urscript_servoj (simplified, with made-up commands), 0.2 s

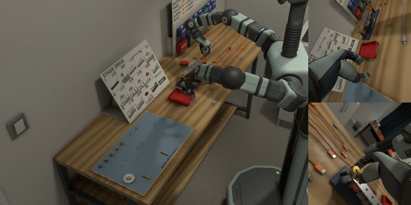R joints 114 41 -16 47 -58 -103 -138, 410 -505 106, 0 0 -100, -91 41 0, 18, tips 12 23 105, 20 53 105, 6 53 106, -8 36 47. L joints 122 19 54 102 25 -10 -62, 494 -22 138, 0 0 -100, -46 89 0, 36, tips 13 -15 104, 20 -63 105, 6 -64 105, -9 -34 56. Torso joints 744. Base. Camera 450 1387 1203, 13 -78 -62, -99 -11 -7
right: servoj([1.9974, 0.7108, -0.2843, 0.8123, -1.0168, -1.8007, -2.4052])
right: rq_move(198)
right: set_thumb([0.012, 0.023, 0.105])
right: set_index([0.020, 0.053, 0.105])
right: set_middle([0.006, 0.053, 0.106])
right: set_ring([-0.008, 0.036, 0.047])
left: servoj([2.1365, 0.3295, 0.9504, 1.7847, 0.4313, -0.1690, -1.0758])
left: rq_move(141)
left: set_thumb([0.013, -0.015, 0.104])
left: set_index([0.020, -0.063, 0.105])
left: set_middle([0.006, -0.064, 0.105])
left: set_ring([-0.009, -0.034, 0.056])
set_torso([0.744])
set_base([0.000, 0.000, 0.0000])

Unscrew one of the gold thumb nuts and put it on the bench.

right: servoj([1.9989, 0.7118, -0.2841, 0.8118, -1.0137, -1.8007, -2.4031])
right: rq_move(247)
right: set_thumb([0.015, 0.042, 0.098])
right: set_index([0.019, 0.044, 0.102])
right: set_middle([0.005, 0.044, 0.102])
right: set_ring([-0.008, 0.036, 0.046])
left: rq_move(140)
left: set_index([0.020, -0.064, 0.105])
left: set_middle([0.006, -0.063, 0.105])
left: set_ring([-0.009, -0.034, 0.055])
set_base([0.000, 0.000, 0.0004])
